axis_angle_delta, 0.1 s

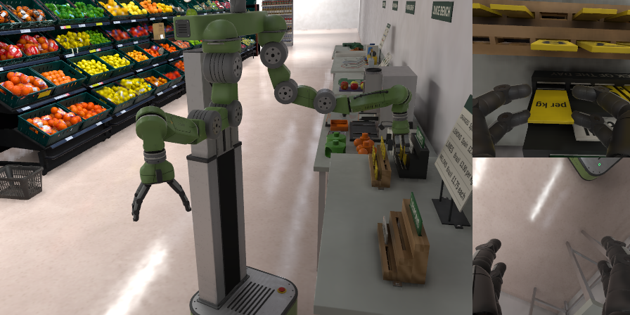R 159 -659 1066, 0 0 -100, 64 77 0, 126, tips 18 -74 147, 18 74 147, -18 74 147, -18 -74 147. L 595 392 968, 10 3 -99, -32 95 0, 46, tips 18 31 131, 18 -31 131, -18 -33 131, -18 33 131. Base. Camera 930 -1438 1601, -51 79 -34, 85 53 -4

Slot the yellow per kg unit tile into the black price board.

left position: 0.0 0.0 -1.5; rotation: 0.41 -0.91 0.11 0.2; gripper: 4.7; thumb: 0.0 0.1 0.0; index: 0.0 0.0 0.0; middle: 0.0 1.5 -0.5; ring: 0.0 -1.4 -0.5
base: 0.0 0.0 0.0
